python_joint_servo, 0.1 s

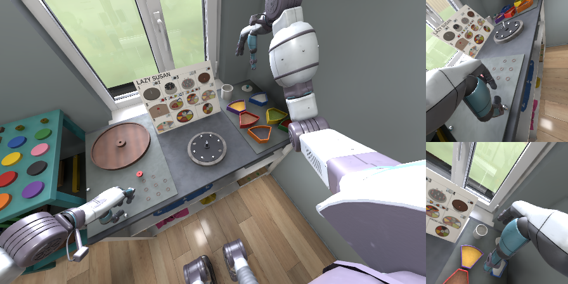R joints 68 32 0 96 33 -99 4, 808 -437 324, -1 0 -100, 100 0 -1, 119, tips 21 -14 152, 30 130 154, 6 130 155. L joints 11 77 -21 137 43 -40 15, 421 264 55, 0 1 -100, -74 68 0, 10, tips 24 -36 133, 26 -80 135, 8 -54 93. Torso joints 437. Base. Head -22 56. Camera 201 -26 674, 51 -20 -83, -37 -93 0
right.servo_j([1.189, 0.564, -0.008, 1.678, 0.570, -1.729, 0.063])
right.gripper.move(0.119)
right.move_thumb(0.021, -0.014, 0.152)
right.move_index(0.030, 0.130, 0.154)
right.move_middle(0.006, 0.130, 0.155)
left.servo_j([0.186, 1.338, -0.361, 2.394, 0.750, -0.696, 0.265])
left.gripper.move(0.010)
left.move_thumb(0.024, -0.036, 0.133)
left.move_index(0.026, -0.080, 0.135)
left.move_middle(0.008, -0.054, 0.093)
torso.move(0.437)
base.move(0.000, 0.000, 0.000)
head.move(-0.376, 0.986)

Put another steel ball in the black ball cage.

right.servo_j([1.190, 0.564, -0.010, 1.677, 0.569, -1.729, 0.062])
left.servo_j([0.093, 1.472, -0.329, 2.365, 0.769, -0.549, 0.277])
left.move_thumb(0.025, -0.036, 0.133)
head.move(-0.373, 0.986)
